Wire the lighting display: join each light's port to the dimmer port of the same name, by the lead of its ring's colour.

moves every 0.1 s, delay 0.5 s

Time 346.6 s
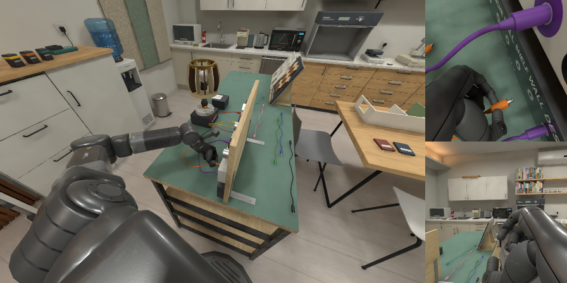C544 R623540262457549576544438565016t517525607i517568608m506543575r490540566l478539560e612603187 L503640353531580449469458415001t518465606i518444608m507455563r490457555l478458551e408583325 E535544

L506498499
L505498499
L504496500
L503494501
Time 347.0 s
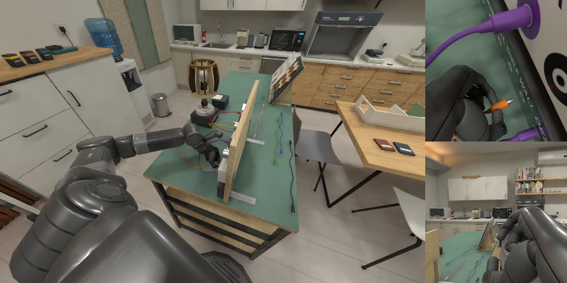C544 R623540262457549576544438565016t517525607i517568608m506543575r490540566l478539560e612603187 L507640352530581449468458415001t518465606i518444608m507455563r490457555l478458551e411586326 E535544

L503494500
L504496499t502485491i503515490r500500501
L505497498500499499500t503482489i504517488
L506498498t503480488i504519486
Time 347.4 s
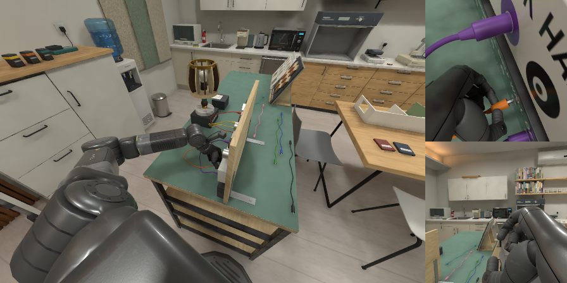C544 R623540262457549576544438565016t517525607i517568608m506543575r490540566l478539560e612603187 L509640351530581449468458415001t518465606i518444609m507455563r490457555l478458551e412587327 E535544

Lt504478485i505521483
Lt505476483i506523481
Lt505475482i506524480
L505497498
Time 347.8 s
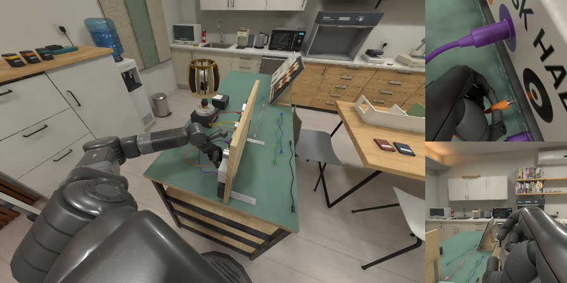C544 R623540262457549576544438565016t517525607i517568608m506543575r490540566l478539560e612603187 L510639351529581449469458415001t517465606i519444609m507455563r490457556l478458551e413587327 E535544

hold
L506497497500499500500
L508496495500498500500
L511495494500498499500
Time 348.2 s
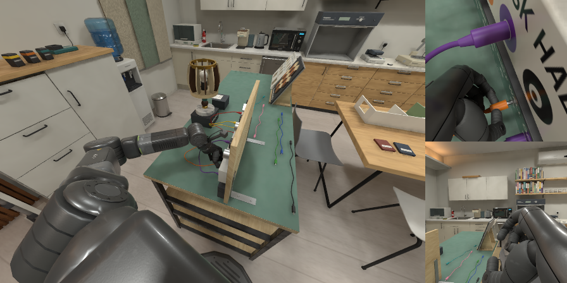C544 R623539262457549576544438565016t517525607i517568608m506543575r490540566l478539560e612603187 L510639351530581450469458415000t516465606i518444608m507455563r490457556l478458551e414587327 E535544

L513495493
L514495493500499499500
L511495494
L508495495
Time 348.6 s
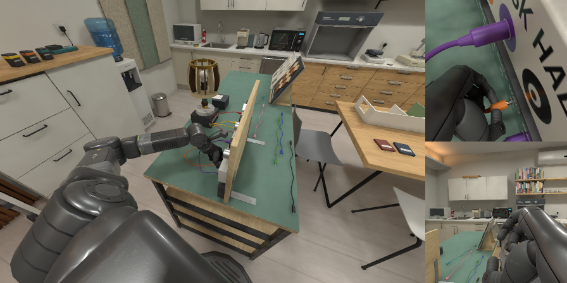C544 R623539262457549576544438565016t517525607i517568608m506543575r490540566l478539560e613603187 L510639351530581450471458414000t516464606i518444609m507455563r490457556l478458551e414587327 E535544

hold
hold
hold
hold
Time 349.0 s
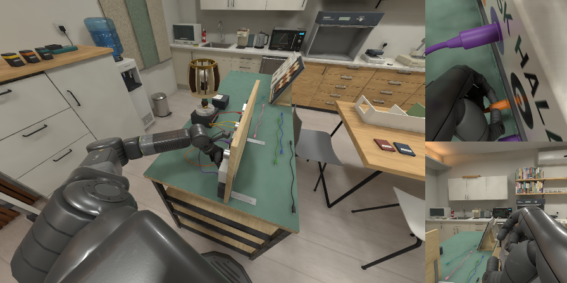C544 R623540262457549576544438565016t517525607i517568608m506543575r490540566l478539560e612603186 L512639350531581451473458413000t515464606i518443609m507455563r490457556l478458551e415588327 E535544

L503497498500502498500
L499498501500503498500
L498498502500503499500
hold
hold
